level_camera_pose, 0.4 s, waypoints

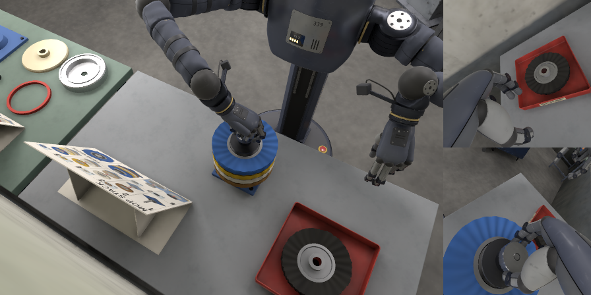R 48 784 511, -1 100 0, 95 1 -31, 43, tips 15 17 124, 24 75 125, 6 76 125, -10 41 59, -21 40 53. L 359 723 371, 0 100 0, 28 0 96, 57, tips 15 -11 124, 24 -82 125, 6 -83 126, -10 -40 66, -21 -40 59. Base. Camera 994, -2 86 51, 100 3 0
R512696378499600500595501469043t500500500i500500500m500500500r500500500l500500500 L590681343500600500528500596057t500500500i500500500m500500500r500500500l500500500 B500500500

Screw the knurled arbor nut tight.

R512696378500600500558500419029t503534490i498484497m499482494r500501498l500501499 L590681343500600500528500596058t500501500m500499500
